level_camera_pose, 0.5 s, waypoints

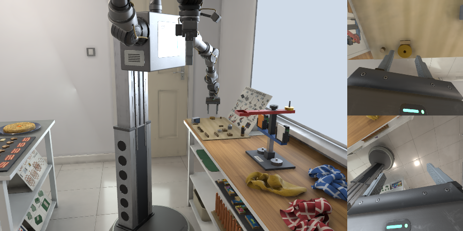R 51 70 974, 0 100 0, -3 0 -100, 110. L 309 569 2218, 0 100 0, -100 0 9, 56. Base. Camera 629, 0 26 97, 100 0 0
R513518493500600500497500400110 L577642804500600500400500509056 B500500500

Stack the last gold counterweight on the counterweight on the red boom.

L577652804500600500400500508056
